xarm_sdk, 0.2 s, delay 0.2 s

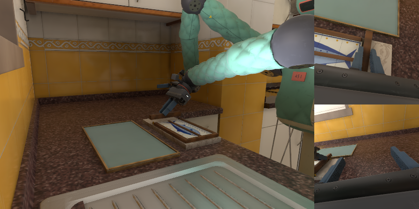R 586 -507 1040, 99 12 -1, 12 -99 7, 110. L 722 -244 974, 73 3 -68, 4 -100 1, 17. Camera 1121 553 1189, -41 -89 -20, -91 42 0
right.set_servo_cartesian([586.0, -507.2, 1039.9, 98.2, -85.8, 88.6])
right.set_gripper_position(850)
left.set_servo_cartesian([722.1, -244.4, 974.4, 179.6, -46.9, 2.9])
left.set_gripper_position(132)

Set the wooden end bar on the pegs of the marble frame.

right.set_servo_cartesian([586.3, -507.0, 1039.7, 98.1, -85.7, 88.7])
left.set_servo_cartesian([718.5, -243.0, 970.1, 179.8, -46.7, 2.8])
left.set_gripper_position(67)
